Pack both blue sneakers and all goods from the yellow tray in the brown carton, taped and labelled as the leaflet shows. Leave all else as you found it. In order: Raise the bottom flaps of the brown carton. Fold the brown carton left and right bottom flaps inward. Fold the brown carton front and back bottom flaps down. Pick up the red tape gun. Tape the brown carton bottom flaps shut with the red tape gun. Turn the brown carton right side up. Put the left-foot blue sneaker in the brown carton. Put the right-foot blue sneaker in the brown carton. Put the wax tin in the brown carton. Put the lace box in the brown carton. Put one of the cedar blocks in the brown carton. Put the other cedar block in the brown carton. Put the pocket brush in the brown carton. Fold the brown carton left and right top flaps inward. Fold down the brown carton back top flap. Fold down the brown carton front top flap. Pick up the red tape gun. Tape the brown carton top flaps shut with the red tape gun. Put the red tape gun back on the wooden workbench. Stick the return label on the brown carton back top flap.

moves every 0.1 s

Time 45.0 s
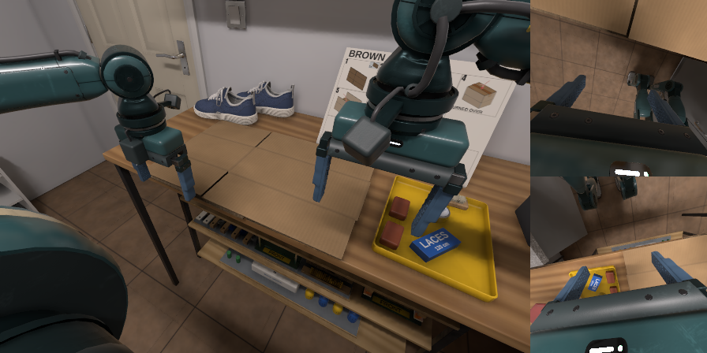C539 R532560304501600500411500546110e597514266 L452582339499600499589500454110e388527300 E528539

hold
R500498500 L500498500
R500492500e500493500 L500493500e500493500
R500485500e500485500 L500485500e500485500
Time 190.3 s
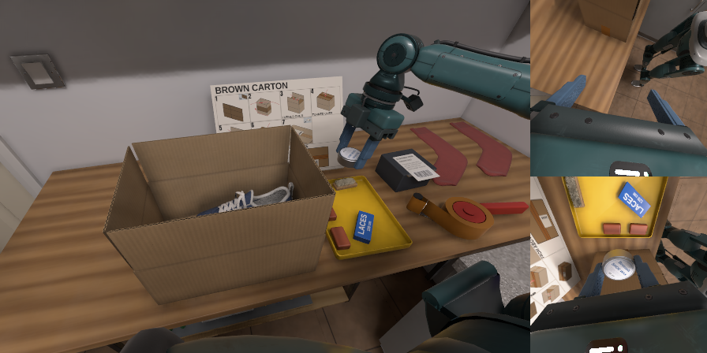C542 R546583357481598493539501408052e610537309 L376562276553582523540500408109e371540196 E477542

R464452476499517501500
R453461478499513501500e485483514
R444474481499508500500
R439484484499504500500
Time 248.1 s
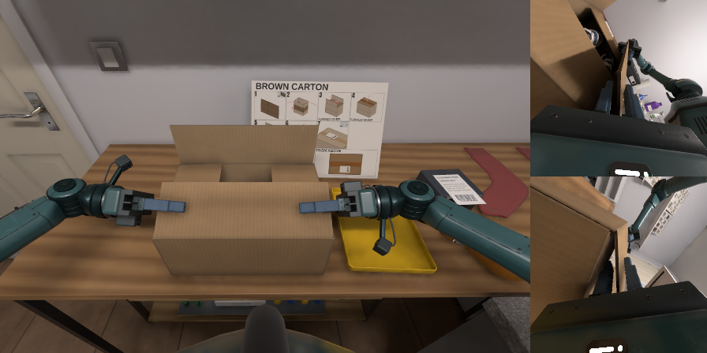C542 R517595330401513499491425434021e616579271 L462595330599513499510425434021e381578261 E500542

R503499505527497499510 L497498504527503500510
R503500507527497499500 L498500506528503501500
R503502510526497499527 L498501509526503501526
R503503512525497499500 L498503511524503501500
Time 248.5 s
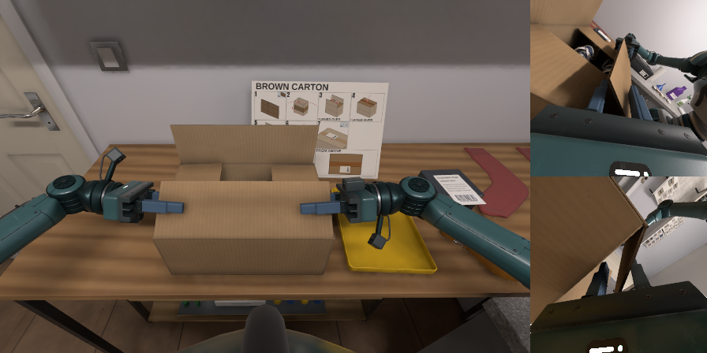C542 R517594332401513499495455411042e614582270 L461594332599513500506456411041e383581261 E500542

R503503513523498499520 L498503513523503500520e508505509
R503504514519499499500 L498503514519502500500
R502505513514499499510 L498504513514501501510
R503505512511499498500e496500506 L498505511510500501500
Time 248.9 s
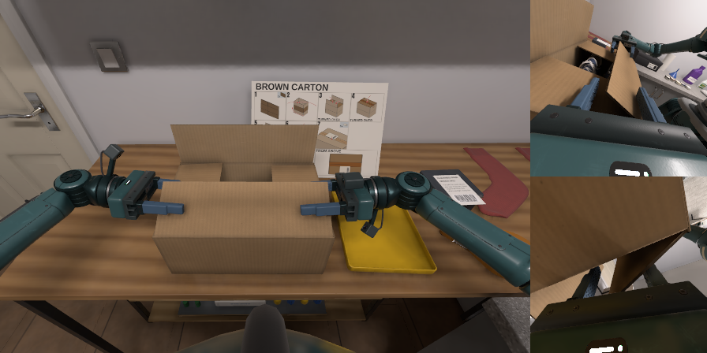C542 R517595337401513499498481402070e610585272 L461595337599513499502481402070e386583265 E500542

R503505510509499498504e498499505 L498505509508500501504
R503506508508499499500e497501504 L497506508508500501500
R503508507508500499500 L497507507508501501500
R503508507509500499500 L497507507508501501500
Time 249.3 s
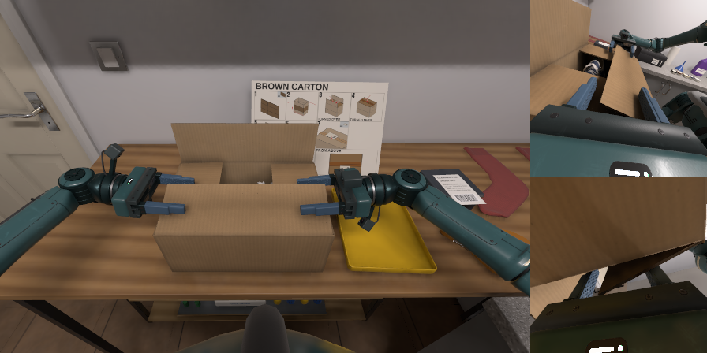C542 R517596339401513499500492400075e609586274 L461596339599513500501492400074e388584267 E500542

R503508507508499499500 L498507506508500501500
R503506505505500499500 L498506504505500501500
L498504503502500501503
R502503502501500499503
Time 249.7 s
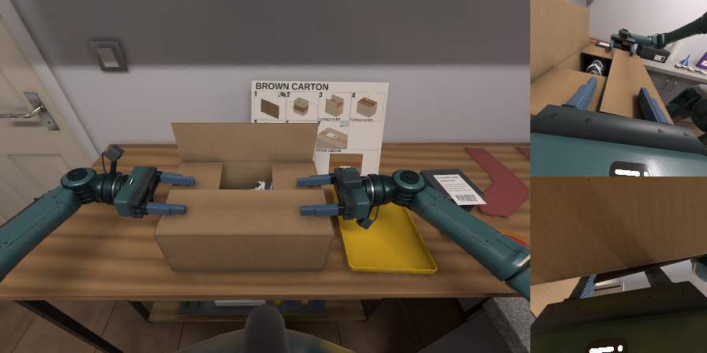C542 R517597341401513500500499400074e608587274 L461597341599513500500499400074e390585268 E500542

hold
R501503501501500499500
hold
hold
R501500500510499499500 L487498500
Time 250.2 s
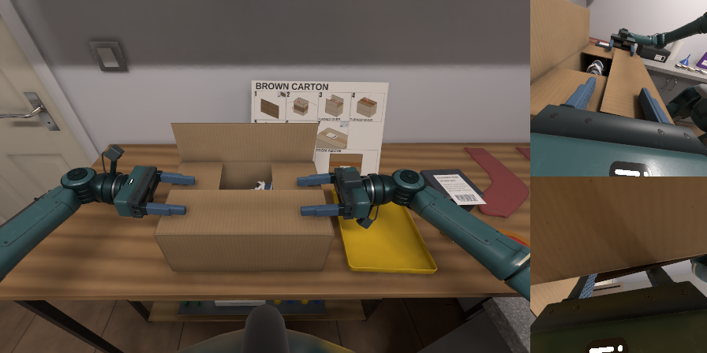C542 R517597341401513500501501400077e608587274 L460597341599514500500500400077e390585268 E500542

R502496500518498498500 L472494500501500500497
R502496500520498498500 L460493500501500500500
R502497499519497499500 L457495503500500502480e490486499
R502499499515498499500 L458491514501500507500e493481510
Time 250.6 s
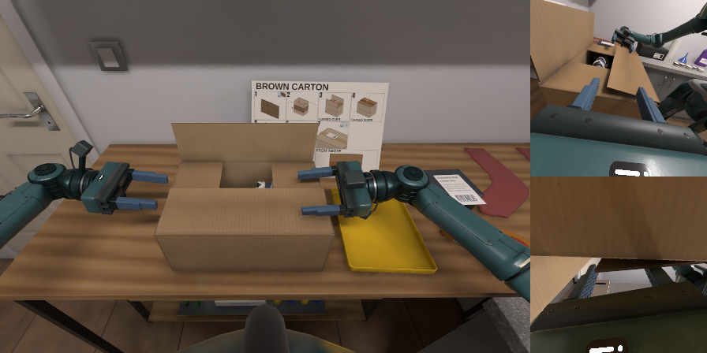C542 R518594340401513499504527404077e607588274 L444595342599516500500500400061e386581266 E500542

R503501500511499498497 L462486526503500513461e498476522
R503503500 L472482537504499519500
R503504501503500499491 L481479545504498523460
R502505499 L489479548504498524468
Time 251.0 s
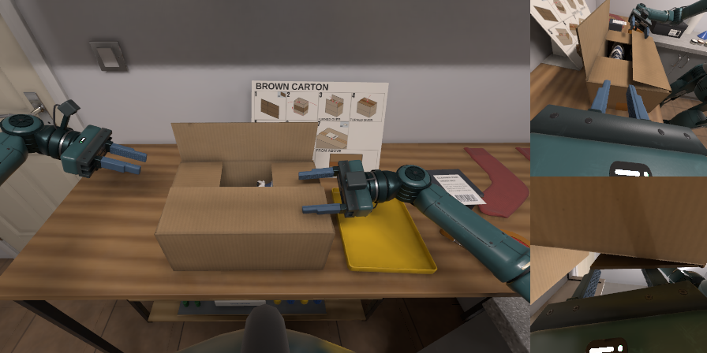C542 R518593340401513500504533406068e608588273 L432586358590543504501506400025e388570279 E500542

R502505499501500499489 L496480549504498525470
R501506497 L509484549504498525500
R501506497501500499486 L523487548505497524500
R501506494 L533491544506497522500
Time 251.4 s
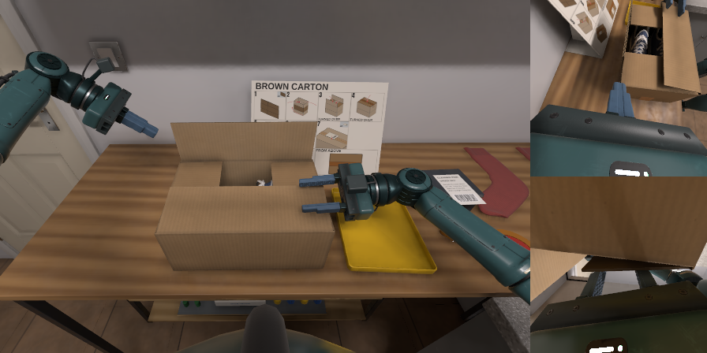C542 R518594338401512499505533406045e608588272 L437579378570571510501513401000e400555297 E500542

R500506495501501498481e506497496 L540493539505497520500
R500507493501500498500 L549498525503498513500
R500507493501500499476 L557501510502499506500e520499509
R500508492 L559506502501499502500e514505505
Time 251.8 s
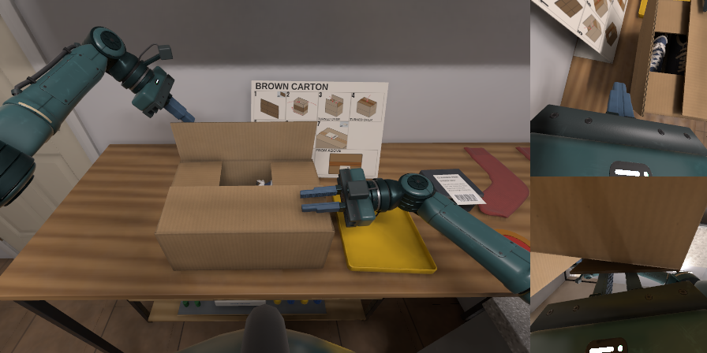C542 R518595334401513499505533406016e610588270 L458578386557581514500517402000e414549306 E500542

R499507493 L559506499
R499506496 L560506498
L559504498
L559503497
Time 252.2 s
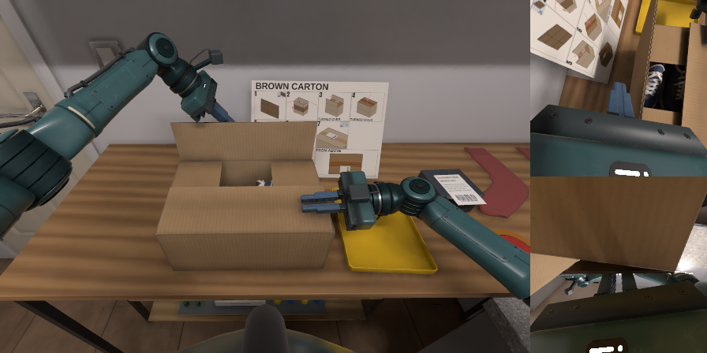C542 R518596334401513501504534406011e611588268 L483580385557581515501518402000e423551308 E500542

L555504496
L534502493
L511498489
L499496487
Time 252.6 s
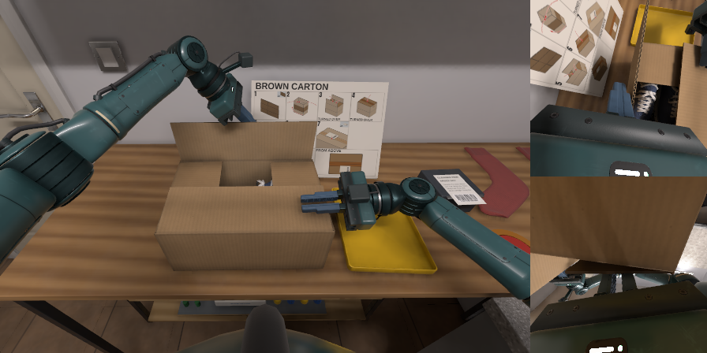C542 R518596334401513501504534406011e611588268 L495581382557581515501518402000e429552310 E500542

L499497486499500500500
L500498484498500500500e486500497
L500498482497500500500e487500497
L500499480496501500500
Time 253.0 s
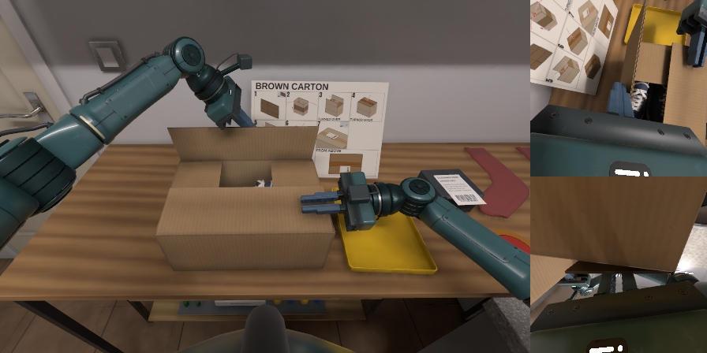C542 R518596333401513500504534406012e611588268 L495580375557581513501515401000e423554308 E500542

L500502479495501500500
L501505477495501500500
L503508474494501499500
L504511473494501499500
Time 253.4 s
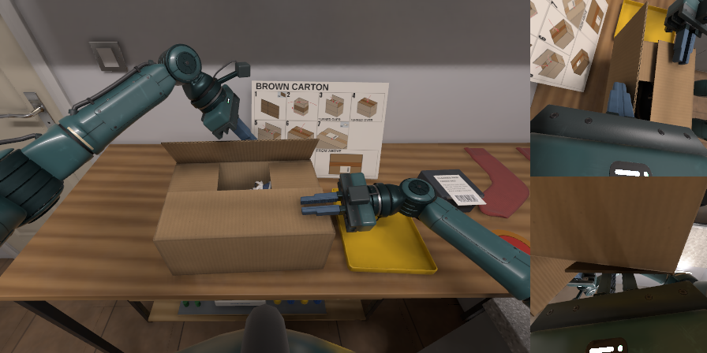C542 R518596333401513499505533406012e611588268 L495583366557582508501509400000e418557306 E500542

L503514474493501500500
L503516476493501500500
L504517478494501499500
L504518483496501499500
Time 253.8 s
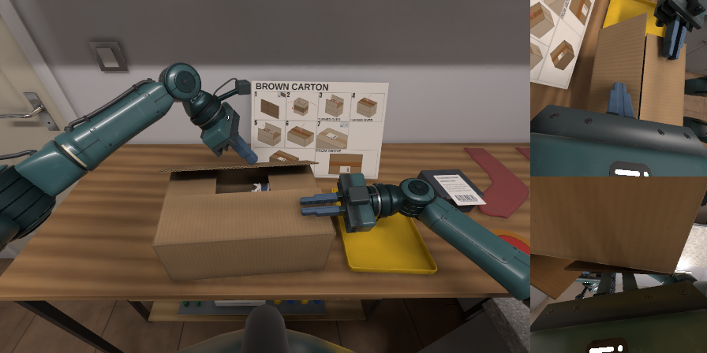C542 R518596332401513499505533406012e611588268 L495589358557582503502502400000e414561303 E500542

L503518486
L502518488
L501518490
L501517492
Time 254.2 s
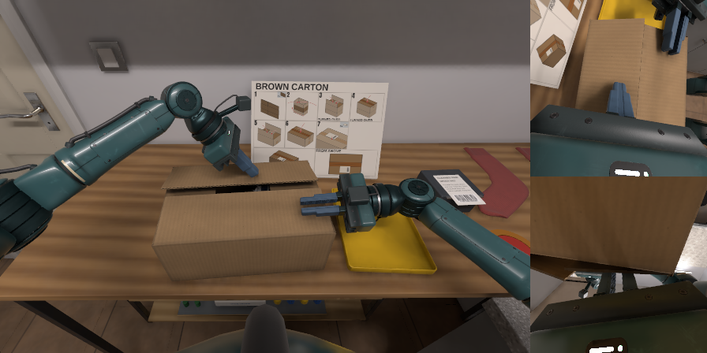C542 R518596332401513499505533406012e611588268 L495595355558581502501502400000e412565301 E500542

L501516493
L501513495
L500511496
hold
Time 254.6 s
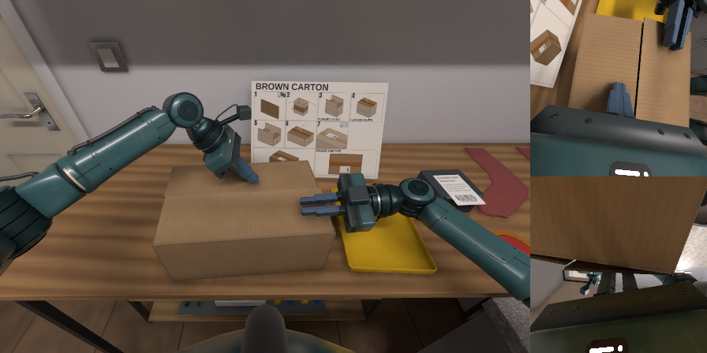C542 R518596332401513499505533406012e611588268 L495598353558581502501501400000e412567300 E500542

hold
L500504499
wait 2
R506495498 L500495502e501493504
R513487495 L500486505
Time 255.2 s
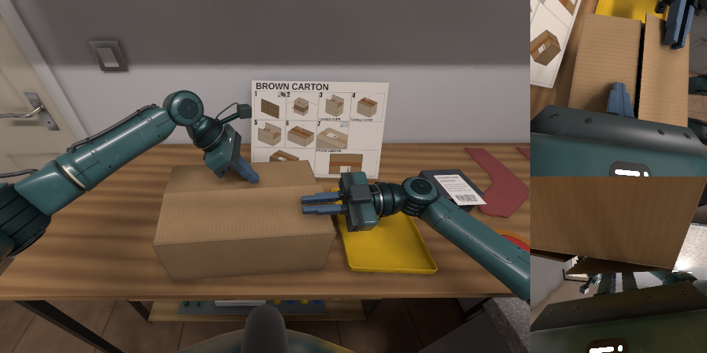C542 R519594332401513499505534406012e612587267 L496596353558581501500500400000e412566300 E500542

R527485495 L500480508
R539486496500500499504 L500481511
R546489499499501497500e521478486 L500483514501500500500
R547491500497501495514e521475488 L498481514502500500518
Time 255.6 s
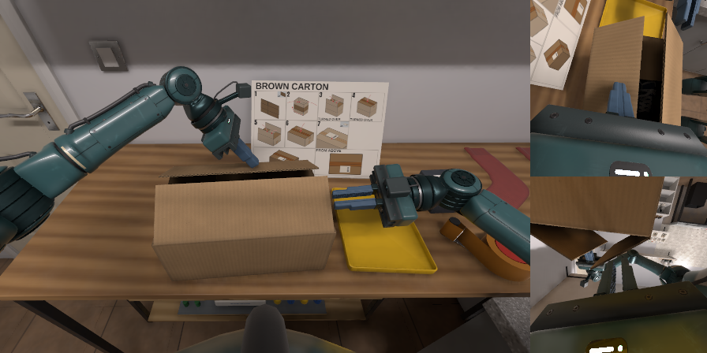C542 R535589330401516500505532405012e619581262 L495588358558582501500501400000e414562303 E500542

R546493503493502492500e519473492 L488474504
R544495505489503488526 L478465492500500500536
R541497506487504485500 L471460486
R538499507486505484529 L469461486499500500540
